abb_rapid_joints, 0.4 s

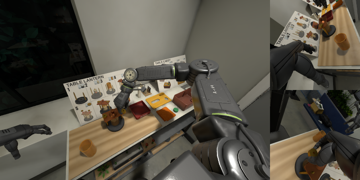R joints 103 51 -108 107 129 -64 -71, 428 -136 183, 1 -1 -100, -39 92 -1, 11, tips 12 23 104, 12 55 105, 5 38 52, -9 36 47, -18 35 43. L joints 119 76 -120 121 107 -50 -20, 439 235 206, 0 0 -100, -53 85 0, 81, tips 13 11 103, 20 -89 104, 5 -90 105, -9 -34 55, -18 -33 50. Torso joints 771. Base. Camera 129 -41 591, 67 -37 -64, -49 -87 0
T_ROB_R: MoveAbsJ [102.7,51.5,-108.0,106.9,129.5,-64.0,-70.5], vmax, fine, tool0;
T_ROB_R: g_MoveTo 11.1;
T_ROB_R: Set_thumb [11.7,23.0,104.5];
T_ROB_R: Set_index [12.5,55.2,105.2];
T_ROB_R: Set_middle [5.4,38.2,52.4];
T_ROB_R: Set_ring [-8.6,35.9,46.8];
T_ROB_R: Set_little [-18.2,34.7,42.6];
T_ROB_L: MoveAbsJ [119.2,75.8,-120.1,121.1,106.8,-49.6,-19.8], vmax, fine, tool0;
T_ROB_L: g_MoveTo 80.6;
T_ROB_L: Set_thumb [12.7,10.6,103.2];
T_ROB_L: Set_index [19.9,-88.9,104.3];
T_ROB_L: Set_middle [5.3,-89.5,105.2];
T_ROB_L: Set_ring [-8.6,-33.6,55.4];
T_ROB_L: Set_little [-18.2,-33.0,50.4];
Set_torso [771.1];
Set_base [0.0,0.0,0.0];

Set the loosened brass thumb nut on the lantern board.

T_ROB_R: MoveAbsJ [101.8,62.1,-121.5,128.4,105.2,-38.2,-40.1], vmax, fine, tool0;
T_ROB_R: g_MoveTo 0.0;
T_ROB_R: Set_thumb [12.9,38.4,99.8];
T_ROB_R: Set_index [15.3,38.4,99.5];
T_ROB_R: Set_middle [5.4,37.5,53.3];
T_ROB_R: Set_ring [-8.7,36.1,46.5];
T_ROB_R: Set_little [-17.6,33.9,43.4];
T_ROB_L: MoveAbsJ [119.4,75.6,-119.9,120.8,107.2,-49.9,-19.8], vmax, fine, tool0;
T_ROB_L: Set_thumb [12.7,10.3,103.3];
T_ROB_L: Set_middle [4.8,-89.6,105.2];
T_ROB_L: Set_ring [-8.7,-34.0,55.4];
T_ROB_L: Set_little [-17.9,-33.0,50.4];
Set_torso [768.0];
Set_base [-0.1,-0.1,0.0];
